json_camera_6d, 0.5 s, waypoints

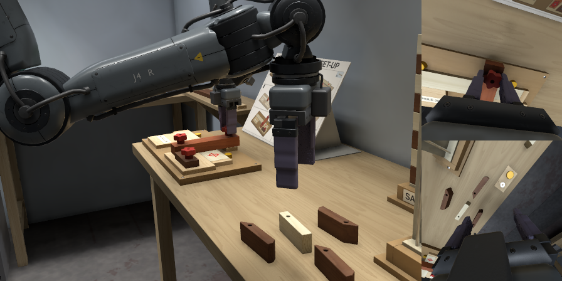R 124 38 671, 6 96 27, -41 27 -87, 94. L 52 -37 1389, 6 96 26, 40 22 -89, 36. Base. Camera 1222, -6 -96 -27
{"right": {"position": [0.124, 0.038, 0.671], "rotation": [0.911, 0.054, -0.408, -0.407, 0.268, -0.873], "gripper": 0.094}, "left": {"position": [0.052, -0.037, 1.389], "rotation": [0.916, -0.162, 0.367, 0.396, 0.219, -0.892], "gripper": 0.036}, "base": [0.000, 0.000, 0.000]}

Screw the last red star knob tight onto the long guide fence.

{"right": {"position": [0.124, 0.038, 0.671], "rotation": [0.911, 0.054, -0.409, -0.407, 0.268, -0.873], "gripper": 0.094}, "left": {"position": [0.053, -0.036, 1.389], "rotation": [0.774, 0.125, -0.621, -0.630, 0.247, -0.736], "gripper": 0.000}, "base": [0.000, 0.000, 0.000]}
